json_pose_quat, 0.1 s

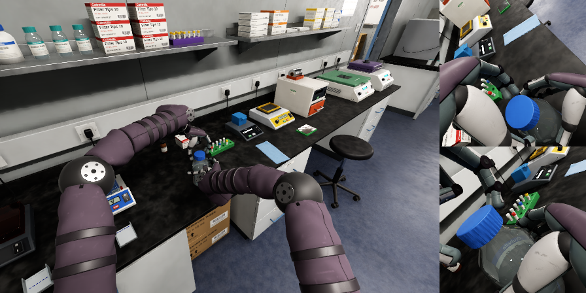R 774 191 90, 51 79 -34, 84 -54 0, 107, tips 15 -19 139, 21 102 141, 4 102 140, -13 103 136, -27 104 122. L 768 185 171, 0 0 -100, -75 66 0, 67, tips 16 -1 140, 23 -83 141, 7 -83 141, -9 -32 68, -22 -32 61. Camera 62 11 722, 81 9 -58, 11 -99 0
{"right": {"position": [0.774, 0.191, 0.090], "rotation": [0.275, -0.718, -0.391, -0.506], "gripper": 0.107, "thumb": [0.015, -0.019, 0.139], "index": [0.021, 0.102, 0.141], "middle": [0.004, 0.102, 0.140], "ring": [-0.013, 0.103, 0.136], "little": [-0.027, 0.104, 0.122]}, "left": {"position": [0.768, 0.185, 0.171], "rotation": [0.000, 0.412, -0.911, -0.001], "gripper": 0.067, "thumb": [0.016, -0.001, 0.140], "index": [0.023, -0.083, 0.141], "middle": [0.007, -0.083, 0.141], "ring": [-0.009, -0.032, 0.068], "little": [-0.022, -0.032, 0.061]}}

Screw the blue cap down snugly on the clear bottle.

{"right": {"position": [0.773, 0.190, 0.091], "index": [0.020, 0.103, 0.141], "middle": [0.004, 0.102, 0.141], "little": [-0.027, 0.106, 0.121]}, "left": {"position": [0.769, 0.185, 0.173], "gripper": 0.066, "middle": [0.006, -0.083, 0.141], "ring": [-0.008, -0.032, 0.070]}}
